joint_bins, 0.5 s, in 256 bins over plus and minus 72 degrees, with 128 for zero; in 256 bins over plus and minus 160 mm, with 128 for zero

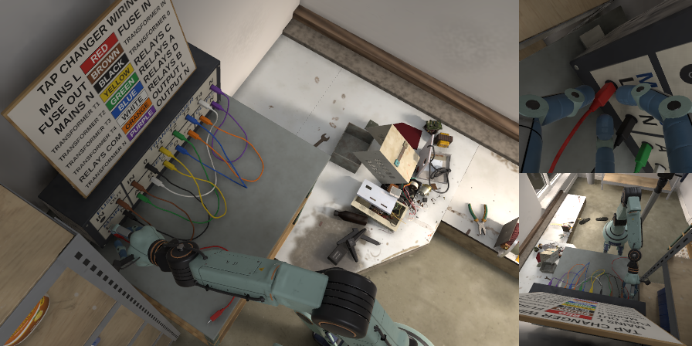R joints -13 12 96 -64 10 128, 689 118 69, 81 5 -59, 34 -86 38, 26, tips 0 -21 147, 17 10 147, -19 10 147. Torso joints 20. Base. Camera 298 244 1246, 16 -36 -92, -84 -54 7

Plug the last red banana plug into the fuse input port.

132 114 126 218 140 46 46 128 128 128 128 128 128 129 128 128 128 128 128 128
